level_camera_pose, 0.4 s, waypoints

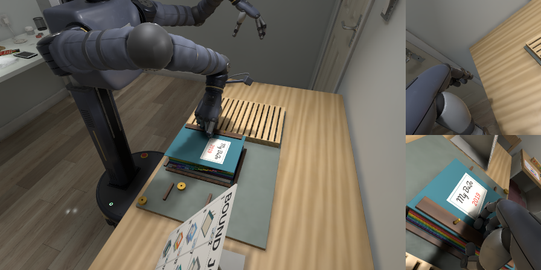R 23 510 599, -2 100 -2, -33 -3 -94, 15, tips 18 25 106, 18 66 107, 6 44 64, -10 42 56, -22 42 51. L 190 329 1038, 0 100 0, -96 0 29, 96, tips 15 12 123, 21 -106 124, 4 -106 125, -12 -107 122, -28 -104 102. Base. Camera 578, -1 65 76, 100 2 0
R506628400498600498467497406015t500500500i500500500m500500500r500500500l500500500 L547582510500600500404500529096t500500500i500500500m500500500r500500500l500500500 B500500500

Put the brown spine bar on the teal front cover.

R506628400498600498467497406025t499495500i498511501m500499510r500497506l500499507 L547582509
